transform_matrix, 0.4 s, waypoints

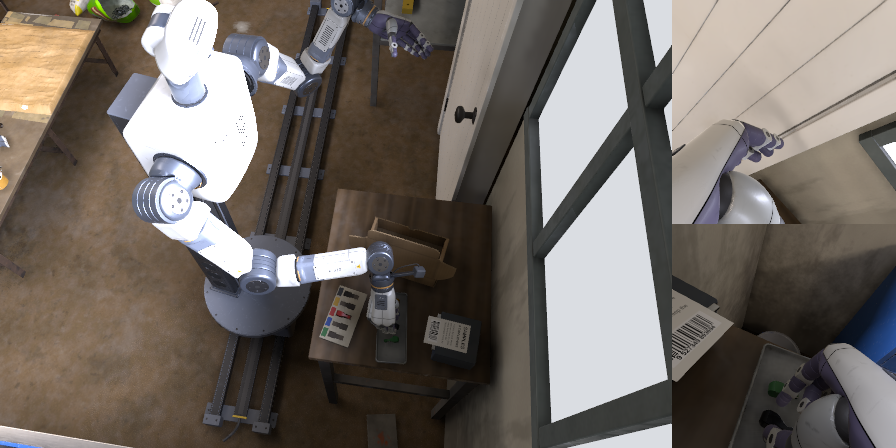R 611 -187 39, 27 3 -96, 12 -99 0, 10, tips 15 29 124, 16 64 126, 7 44 74, -10 40 66, -22 40 59. L 459 406 450, 65 -73 -21, -66 -68 32, 96, tips 15 12 123, 21 -106 124, 4 -106 125, -13 -107 122, -28 -104 102. Base. Camera 637 -630 1435, -18 44 -88, 95 32 -3
right matrix: 0.955 0.117 0.271 0.611 0.113 -0.993 0.031 -0.187 0.273 0.000 -0.962 0.039; gripper: 0.010; thumb: 0.015 0.029 0.124; index: 0.016 0.064 0.126; middle: 0.007 0.044 0.074; ring: -0.010 0.040 0.066; little: -0.022 0.040 0.059
left matrix: 0.378 -0.657 0.652 0.459 0.074 -0.681 -0.729 0.406 0.923 0.324 -0.209 0.450; gripper: 0.096; thumb: 0.015 0.012 0.123; index: 0.021 -0.106 0.124; middle: 0.004 -0.106 0.125; ring: -0.013 -0.107 0.122; little: -0.028 -0.104 0.102
base: 0.000 0.000 0.000

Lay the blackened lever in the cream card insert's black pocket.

right matrix: 0.953 0.117 0.281 0.614 0.112 -0.993 0.034 -0.186 0.283 -0.001 -0.959 0.023; thumb: 0.016 0.029 0.124; index: 0.015 0.064 0.125; little: -0.021 0.040 0.059
left matrix: 0.378 -0.657 0.652 0.459 0.074 -0.680 -0.729 0.406 0.923 0.324 -0.208 0.450
